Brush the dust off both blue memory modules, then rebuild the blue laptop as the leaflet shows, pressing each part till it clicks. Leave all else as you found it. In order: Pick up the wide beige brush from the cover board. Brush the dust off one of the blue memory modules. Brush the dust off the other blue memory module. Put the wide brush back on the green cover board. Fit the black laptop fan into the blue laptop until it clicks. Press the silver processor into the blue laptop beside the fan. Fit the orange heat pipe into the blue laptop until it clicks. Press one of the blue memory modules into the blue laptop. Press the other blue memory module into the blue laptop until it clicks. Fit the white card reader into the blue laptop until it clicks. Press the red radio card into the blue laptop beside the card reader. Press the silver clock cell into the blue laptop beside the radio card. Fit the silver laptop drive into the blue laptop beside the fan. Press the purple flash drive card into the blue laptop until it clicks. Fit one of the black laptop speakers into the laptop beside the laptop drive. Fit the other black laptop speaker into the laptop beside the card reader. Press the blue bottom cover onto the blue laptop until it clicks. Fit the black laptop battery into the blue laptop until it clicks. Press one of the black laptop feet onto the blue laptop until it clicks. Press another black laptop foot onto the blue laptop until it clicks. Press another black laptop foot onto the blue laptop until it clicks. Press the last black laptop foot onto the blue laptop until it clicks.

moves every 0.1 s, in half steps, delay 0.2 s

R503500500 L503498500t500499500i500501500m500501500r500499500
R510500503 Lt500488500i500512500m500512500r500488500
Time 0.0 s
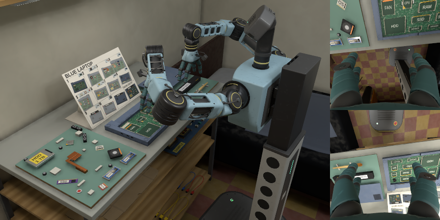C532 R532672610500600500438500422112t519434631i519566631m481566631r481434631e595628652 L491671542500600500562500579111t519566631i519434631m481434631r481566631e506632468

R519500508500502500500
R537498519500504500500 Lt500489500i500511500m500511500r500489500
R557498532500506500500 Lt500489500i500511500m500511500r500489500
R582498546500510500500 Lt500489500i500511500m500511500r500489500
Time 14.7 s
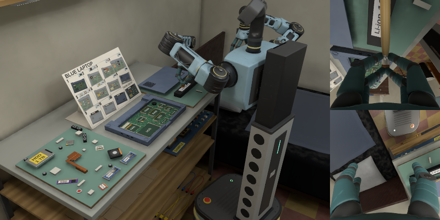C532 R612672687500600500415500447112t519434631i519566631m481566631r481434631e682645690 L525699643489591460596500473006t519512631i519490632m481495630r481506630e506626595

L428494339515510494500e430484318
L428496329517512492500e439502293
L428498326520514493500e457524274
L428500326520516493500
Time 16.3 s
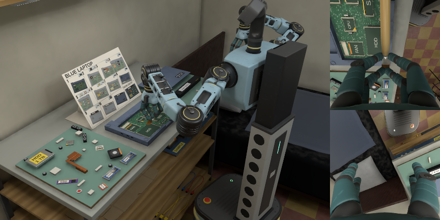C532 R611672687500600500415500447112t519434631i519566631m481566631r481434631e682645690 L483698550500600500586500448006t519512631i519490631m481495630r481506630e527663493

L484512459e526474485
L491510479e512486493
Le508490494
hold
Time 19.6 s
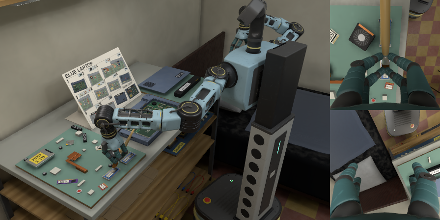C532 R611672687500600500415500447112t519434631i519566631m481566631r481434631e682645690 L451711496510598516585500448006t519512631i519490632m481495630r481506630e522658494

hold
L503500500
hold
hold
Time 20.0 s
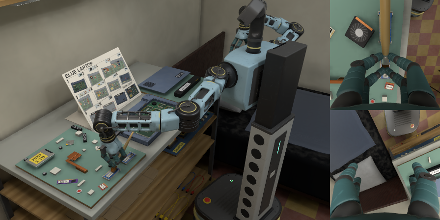C532 R611672687500600500415500447112t519434631i519566631m481566631r481434631e682645690 L451712495509598515585500448006t519512631i519490631m481495630r481506630e522658495

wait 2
L504500499
hold
L503500498
L498500491
L494500485
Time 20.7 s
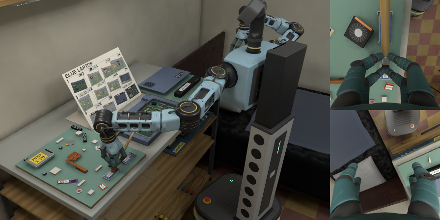C532 R611672687500600500415500447112t519434631i519566631m481566631r481434631e682645690 L451713495509598515585500448006t519512631i519490631m481495630r481506630e522658494

L491500482
L490500483
L496500498
L506500518
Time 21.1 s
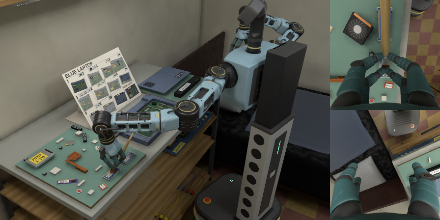C532 R611672687500600500415500447112t519434631i519566631m481566631r481434631e682645690 L450713493509598515585500448006t519512631i519490631m481495630r481506630e521657495

L521500537
L531498551
L536498551
L534500542
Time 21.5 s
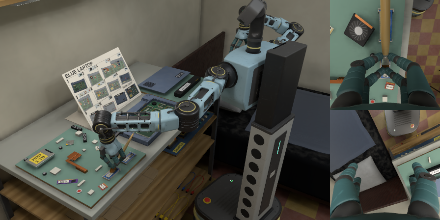C532 R611672687500600500415500447112t519434631i519566631m481566631r481434631e682645690 L451713496509599515585500448006t519512631i519490631m481495630r481506630e523658494

L522500516
L506500491
L487500467
L475500451
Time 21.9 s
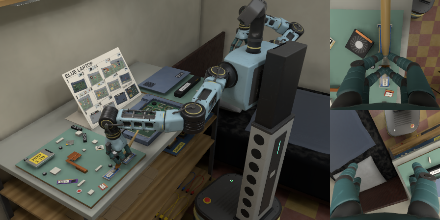C532 R611672687500600500415500447112t519434631i519566631m481566631r481434631e682645690 L455713500509599515585500448006t519512631i519490631m481495630r481506630e527658492

L469500449
L470500457
L484500482
L500500510t500487494
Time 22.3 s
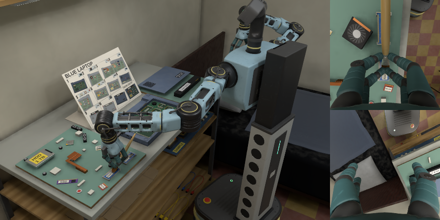C532 R611672687500600500415500447112t519434631i519566631m481566631r481434631e682645690 L451714494509598516585500448006t519512631i519490631m481495630r481506630e522657495

L517500535
L530500550
L534498552
L533498543
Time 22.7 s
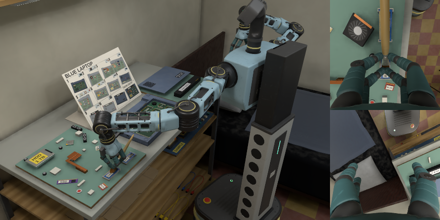C532 R611672687500600500415500447112t519434631i519566631m481566631r481434631e682645690 L451714496509599515585500448006t519512630i519490632m481495630r481505629e523657494

L520498517
L506500491
L488500464
L475502451
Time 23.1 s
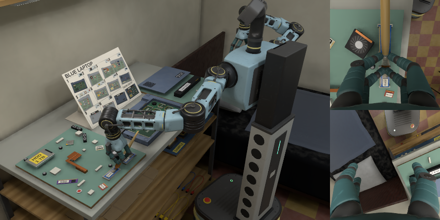C532 R611672687500600500415500447112t519434631i519566631m481566631r481434631e682645690 L455714501509599515585500448006t519512630i519490632m481495630r481505629e527658492

L469502449
L471502459
L484500482
L499500508
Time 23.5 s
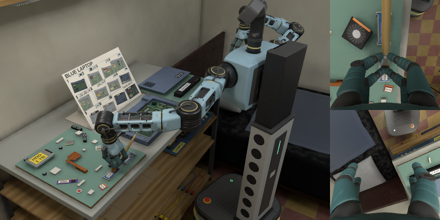C532 R611672687500600500415500447112t519434631i519566631m481566631r481434631e682645690 L451714494509598516585500448006t519512630i519490632m481495630r481505629e522657495

L515500534
L527500549
L534500552
L535498546
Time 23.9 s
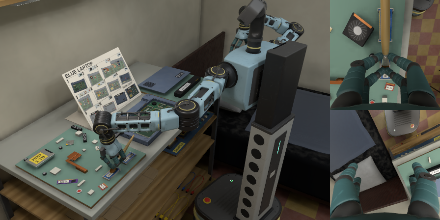C532 R611672687500600500415500447112t519434631i519566631m481566631r481434631e682645690 L451714496509599515585500448006t519512630i519490632m481495629r481505629e523657494

L526498531
hold
L508500507
hold
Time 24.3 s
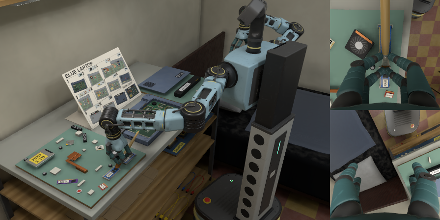C532 R611672687500600500415500447112t519434631i519566631m481566631r481434631e682645690 L455714502508599515585500448006t519512630i519490632m481495630r481505629e527657492

hold
hold
L503488500
L504478502
L510464513
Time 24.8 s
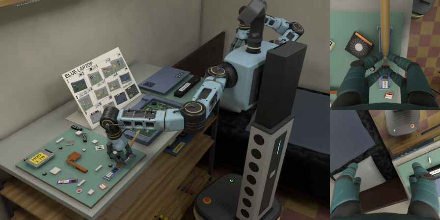C532 R611672687500600500415500447112t519434631i519566631m481566631r481434631e682645690 L456714502509599515585500448006t519512630i519490632m481495630r481505629e527657492

L519456528
L535462553
L548474574
L554490585
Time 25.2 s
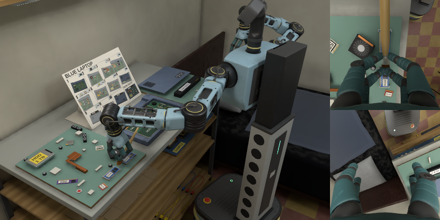C532 R611672687500600500415500447112t519434631i519566631m481566631r481434631e682645690 L458708505509599515585500448006t519512630i519490632m481495630r481505629e529656491

L553502583e528510491
L546514571
L535524553
L524526535
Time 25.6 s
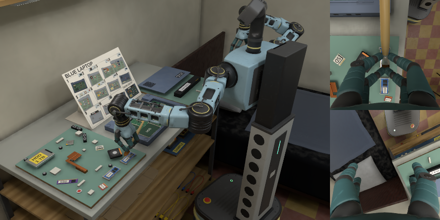C532 R611672687500600500415500447112t519434631i519566631m481566631r481434631e682645691 L465708518509599514585500448006t519512630i519490632m481495630r481505629e534657489

L514526519
hold
hold
hold
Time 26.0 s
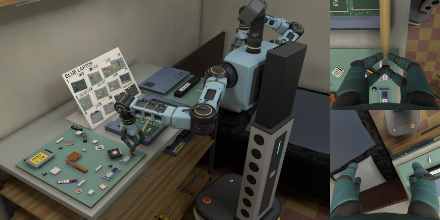C532 R611672687500600500415500447112t519434631i519566631m481566631r481434631e682645690 L468712522509599515585500448006t519512630i519490632m481495630r481505629e535658489

hold
hold
L500500500
L498500501
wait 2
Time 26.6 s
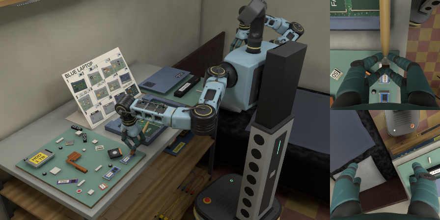C532 R611672687500600500415500447112t519434631i519566631m481566631r481434631e682645690 L468712522509598515585500448006t519512630i519490632m481495630r481505629e535658489

L498500497499500498500
L494500489
L491502482
L489502478500500500500
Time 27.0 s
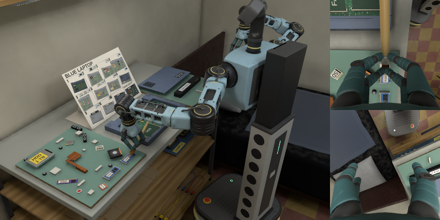C532 R611672687500600500415500447112t519434631i519566631m481566631r481434631e682645690 L467712521510598515585499448006t519512630i519490632m481495630r481505629e535658489

L493500488
L502500506
L513500528
L525500546
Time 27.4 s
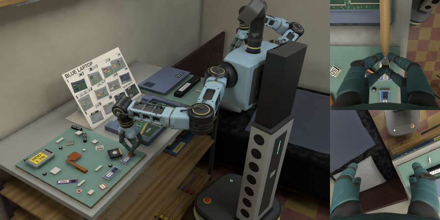C532 R611672687500600500415500447112t519434631i519566631m481566631r481434631e682645690 L466713520510598515585499448006t519512630i519490632m481495630r481505629e534657489

L533500553
L535500549
L527502529
L514502505
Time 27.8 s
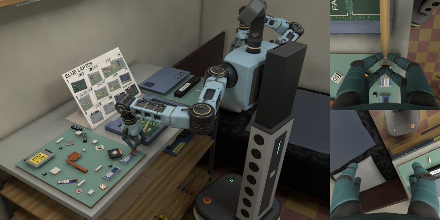C532 R611672687500600500415500447112t519434631i519566631m481566631r481434631e682645690 L470713527509599514585500448006t519512630i519490632m481495630r481505629e535657489

L497502477
L481500454
L472500446
L466502448
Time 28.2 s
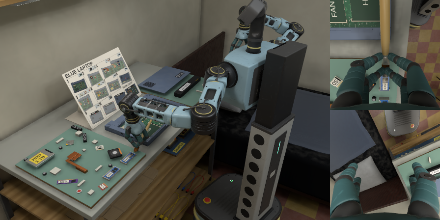C532 R611672687500600500415500447112t519434631i519566631m481566631r481434631e682645690 L471713526510598515585500448006t519512630i519490632m481495630r481505629e536657489

L472504466
L486504491
L503502518
L519502541
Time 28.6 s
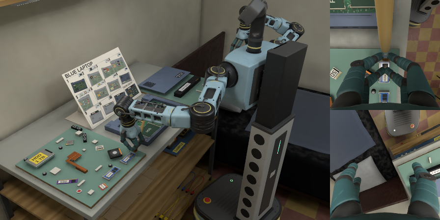C532 R611672687500600500415500447112t519434631i519566631m481566631r481434631e682645690 L467713521510598515585500448006t519512630i519490631m481495630r481505629e534656489

L529502551
L535498549
L529498531
L515498504
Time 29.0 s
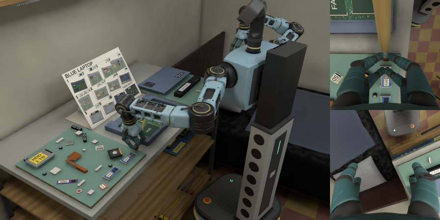C532 R611672687500600500415500447112t519434631i519566631m481566631r481434631e682645690 L470713526509599514585500448006t519512630i519490632m481495630r481505629e535656489

L496500478
L479500456
L470500447
L468500451
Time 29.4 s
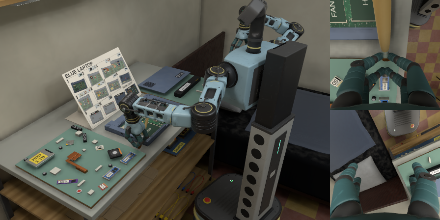C532 R611672687500600500415500447112t519434631i519566631m481566631r481434631e682645690 L470713524510598515585500448006t519512630i519490632m481495630r481505629e536655489

L477502470
L492502496
L509502521
L523500543
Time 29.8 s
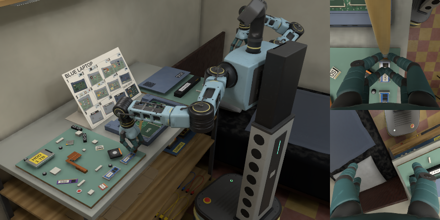C532 R611672687500600500415500447112t519434631i519566631m481566631r481434631e682645690 L466714520510598515585499448006t519512630i519490632m481495630r481505629e534655489

L531500551
L535500549
L531500537
hold
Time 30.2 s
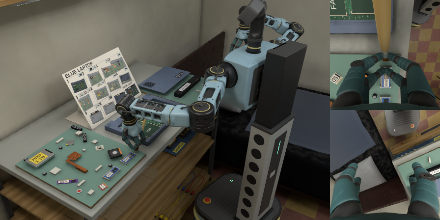C532 R611672687500600500415500447112t519434631i519566631m481566631r481434631e682645690 L470714527509599514585500448006t519512630i519490632m481495630r481505629e535655489

hold
hold
hold
hold
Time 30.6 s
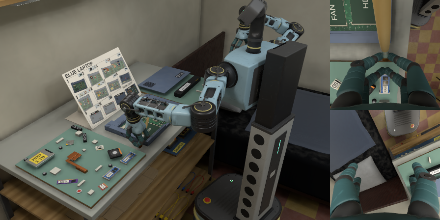C532 R611672687500600500415500447112t519434631i519566631m481566631r481434631e682645690 L472714529509598515585500448006t519512630i519490632m481495630r481505629e536654489

L502490499
L503478500
L506458505497500502500
L511442514494500505500
L523434533490500507500
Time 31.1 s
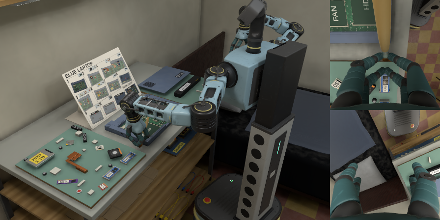C532 R611672687500600500415500447112t519434631i519566631m481566631r481434631e682645690 L472711530509599514585500448006t519512630i519490632m481495630r481505629e536654489

L535436553486500508500
L544448567484500509500e496494501
L546464571483500510500e487494502
L542478566484500509500e484498505
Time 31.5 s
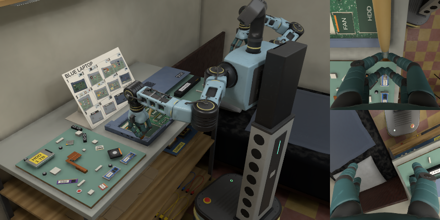C532 R611672687500600500415500447112t519434631i519566631m481566631r481434631e682645690 L477702537504600507585500448006t519512630i519490632m481495630r481505629e536652488

L535490556489500508500
L528494544492500506500
L521498531
hold
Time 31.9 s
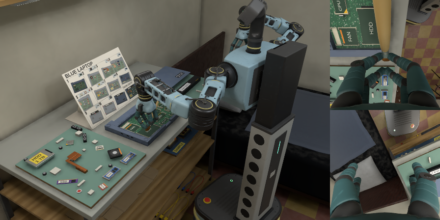C532 R611672687500600500415500447112t519434631i519566631m481566631r481434631e682645691 L482700545500600500585500448006t519512630i519490632m481495630r481505629e534652489

hold
hold
L503500500502500499500
hold
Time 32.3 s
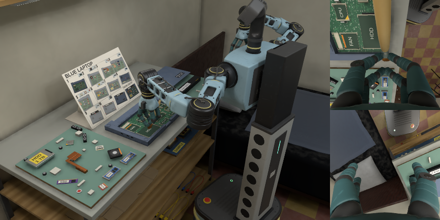C532 R611672687500600500415500447112t519434631i519566631m481566631r481434631e682645691 L483700547499600500585500448006t519512630i519490632m481495630r481505629e533652489

hold
hold
L496500491
L489502478502500499500
L476508458503500498500
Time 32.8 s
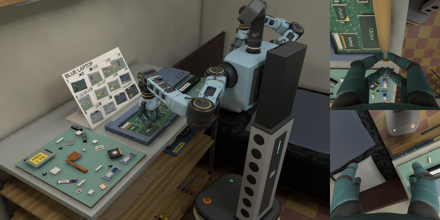C532 R611672687500600500415500447112t519434631i519566631m481566631r481434631e682645691 L483700547500600500585500448006t519512630i519490632m481495630r481505629e533652489

L464514439
L450520417505500496500e519508496
L438522399506500498500
L433526388506500498500
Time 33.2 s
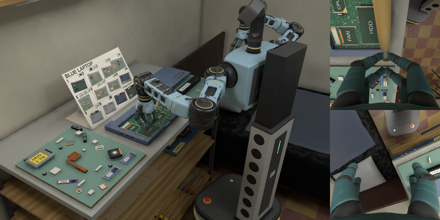C532 R611672687500600500415500447112t519434631i519566631m481566631r481434631e682645691 L477702538502600503585500448006t519512630i519490632m481495630r481505629e535652489

L430526385506500498500
L435528391503500498500
L442528403503500498500
L454530422
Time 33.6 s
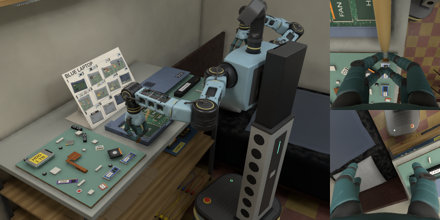C532 R611672687500600500415500447112t519434631i519566631m481566631r481434631e682646691 L467706521504600506585500448006t519512630i519490632m481495630r481505629e536652489

L464532439502500499500e485510506
L477530460
L487526477
L494518489
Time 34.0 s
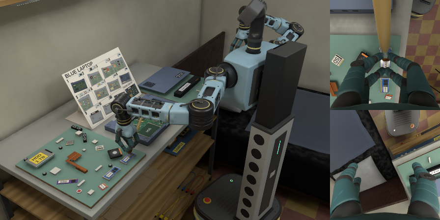C532 R611672687500600500415500447112t519434631i519566631m481566631r481434631e682645690 L461710513505600508585500448006t519512630i519490632m481495630r481505629e533653490

hold
hold
hold
hold
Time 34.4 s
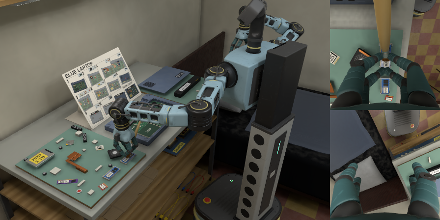C532 R611672687500600500415500447112t519434631i519566631m481566631r481434631e682645690 L461713511505600507585500448006t519512630i519490631m481495630r481505629e532653490

hold
L502500499
L503500498501500502500
hold
L500498497
L498498494
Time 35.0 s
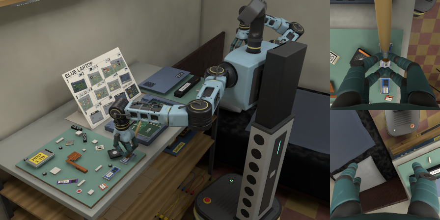C532 R611672687500600500415500447112t519434631i519566631m481566631r481434631e682645690 L461713511504600508585500448006t519512630i519490631m481495630r481505629e533654490

L497500492
L496500491
L498500497
L503500510
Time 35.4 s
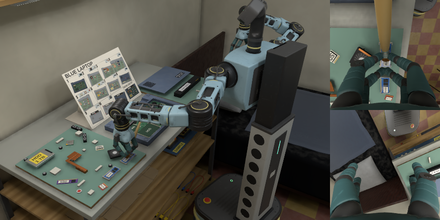C532 R611672687500600500415500447112t519434631i519566631m481566631r481434631e682645690 L460713510504600508585501448006t519512630i519490631m481495630r481505629e532654490

L513500528
L524500545
L533498550
L535498546
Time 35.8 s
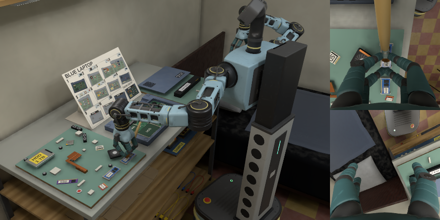C532 R611672687500600500415500447112t519434631i519566631m481566631r481434631e682645690 L461713513504600508585501448006t519512630i519490631m481495630r481505629e533653490

L527500529
L512500503
L496502478
L480500457
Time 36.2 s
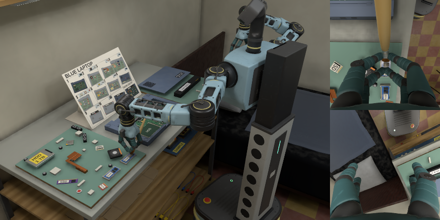C532 R611672687500600500415500447112t519434631i519566631m481566631r481434631e682645690 L465713519504600507585501448006t519512630i519490631m481495630r481505629e535653489

L471502449
L469502453
L477500470
L492500496
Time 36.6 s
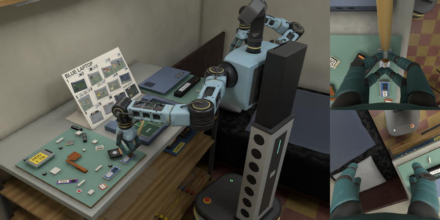C532 R611672687500600500415500447112t519434631i519566631m481566631r481434631e682645690 L461713511504600508585501448006t519512630i519490631m481495630r481505629e533653489

L506500521
L521500541
L530500550
L535498549t500488495i500521489
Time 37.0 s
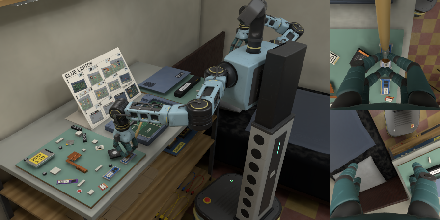C532 R611672687500600500415500447112t519434631i519566631m481566631r481434631e682645690 L461713513504600508585500448006t519512630i519490631m481495630r481505629e533652490

L527500529
L514500505
L497500477
L482500456
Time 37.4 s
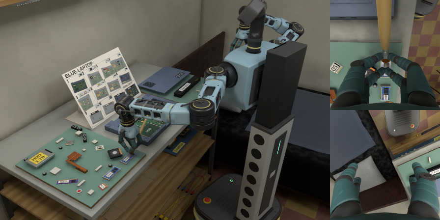C532 R611672687500600500415500447112t519434631i519566631m481566631r481434631e682645690 L465713519504600507585501448006t519512630i519490631m481495630r481505629e535652489

L471500449
L468502451
L477502470
L489500496
